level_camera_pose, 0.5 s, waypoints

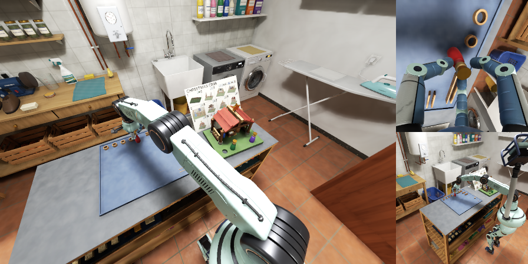R -391 597 550, -22 96 20, -26 -26 93, 32, tips 0 -24 147, 21 12 147, -21 12 146. Base. Camera 684, 0 73 69, 100 0 0
R402649388478596520474474593032t500500500i500500500m500500500 B500500500

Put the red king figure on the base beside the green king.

R402650387478595520474474593018t500506500i495497500m509495501
